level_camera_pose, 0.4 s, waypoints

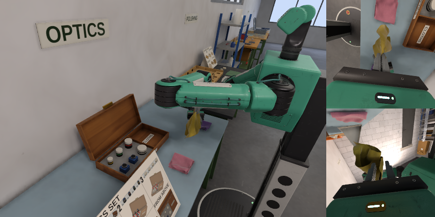R 261 661 1042, 1 -5 -100, 100 0 1, 28. L 232 554 995, 1 100 0, -89 1 46, 2. Base. Camera 829, 3 48 88, 100 -6 0
R565665510501495400600500501028 L558639499501600500411501546002 B500500500

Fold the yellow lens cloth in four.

R565665505501495400600500501028 L558639499501600500411501546005
